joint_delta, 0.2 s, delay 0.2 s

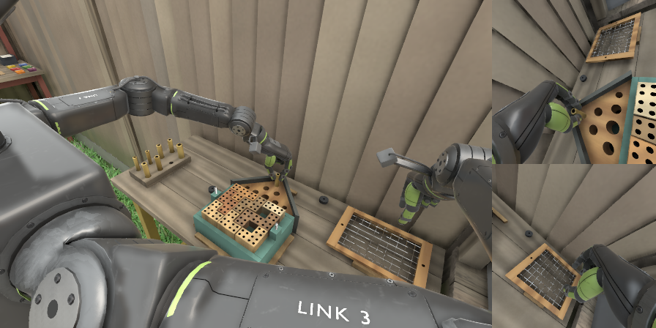R joints -48 114 36 87 104 -41 3, 541 -437 190, -1 0 -100, 99 16 -1, 24, tips 15 20 124, 15 74 126, 6 44 74, -10 40 66, -22 39 59. L joints 86 8 -99 73 72 -43 29, 565 -103 101, 1 -5 -100, -71 70 -4, 5, tips 14 -34 124, 23 -54 125, 6 -55 125, -10 -43 56, -22 -42 51. Torso joints 447. Base. Camera 35 -377 593, 63 48 -60, 61 -79 1

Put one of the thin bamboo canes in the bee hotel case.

R500500500500500500500501t500500500i500500500m500500500r500500499l501500499 L489499496496489508503495t501491498i499506497m500504498r500501500l501500501 B500500500
